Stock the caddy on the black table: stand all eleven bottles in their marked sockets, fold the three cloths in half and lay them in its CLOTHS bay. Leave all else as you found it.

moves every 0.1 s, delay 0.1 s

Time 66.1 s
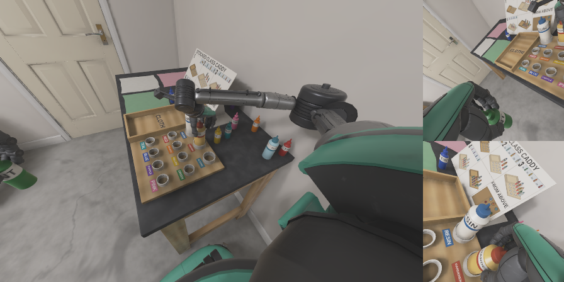C546 R493594354500600500539500592051t514513624i521579625m503579625r488574622l472576610e569545326 L411561283500600500517500401024t515474625i521436626m504435625r488441622l472439609e385545186 E465540

Rl500505500
Rl500503500
hold
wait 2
R500492500i500501500m501501500r500501500l500501500
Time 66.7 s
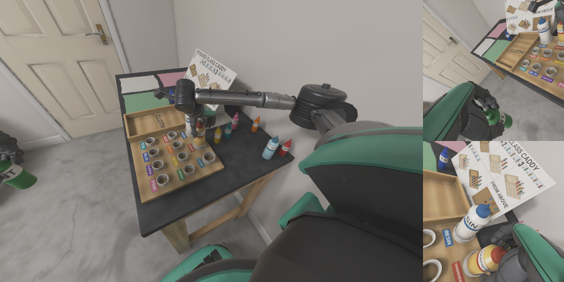C546 R493594354500600500539500592060t515509624i521584625m503584625r488584622l473587610e569545326 L411561283500600500517500401024t515474625i521436626m504435625r488441622l472439609e385545186 E465540

R500483500
R500474499m500501500
R501469499
R504465499l500501500e504486500
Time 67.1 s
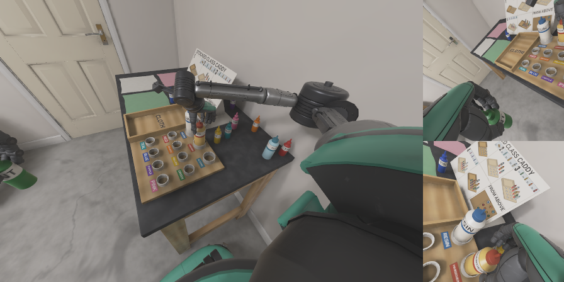C546 R493587354500600500539500592061t515509624i521585625m504585625r487585622l473588610e569543326 L411561283500600500517500401024t515474625i521436626m504435625r488441622l472439609e385545186 E465540

R510465498500498500500
R523475497500494500500l500499500
R536488496500489500500l500499500
R544496495500487500500
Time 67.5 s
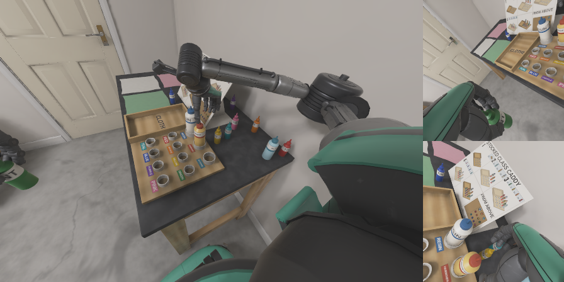C546 R498574354500600500535500594061t515509624i521585625m504585625r488585622l473588610e575538325 L411562283500600500517500401024t515474625i521436626m504435625r488441622l472439609e385545186 E465540

R547500495500486500500l500499500
R548502494500486500500
R548501494500486500500l499505498
R548501494499487500500
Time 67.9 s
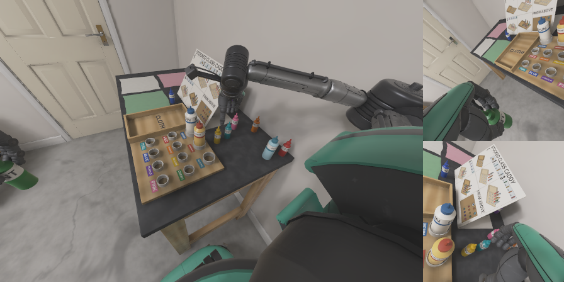C546 R517574352500600501515499599061t515509624i521585625m504585625r488585622l474581611e598535309 L411561283500600500517500401024t515474625i521436626m504435625r488441622l472439609e385545186 E465540

R549501494499487501500e539490437
R549501494500486501500e532493433
R549502494500486500500l500499500e525496433
R549502494500487500500l499503499
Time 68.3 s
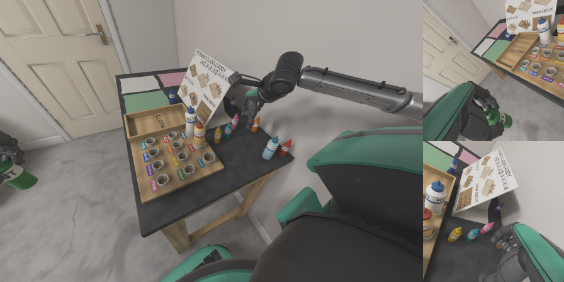C546 R538574349499600501494499600061t515509624i521585625m504585625r488585622l473584610e616530283 L411561283500600500517500401024t515474625i521436626m504435625r488441622l472439609e385545186 E465540

R548502495500487500500
R547503495500486500500
R543507495500486500500
R532518496500491500500
